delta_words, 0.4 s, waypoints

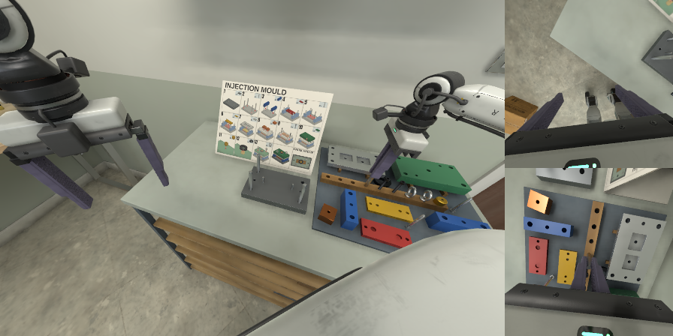R 397 391 376, 0 100 0, 31 0 95, 11. L -250 265 209, 0 100 0, 92 0 40, 128. Base. Camera 489, 0 70 71, 100 0 0

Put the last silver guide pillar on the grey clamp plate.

R left 11 up 37 close 11 L right 0 B500500500
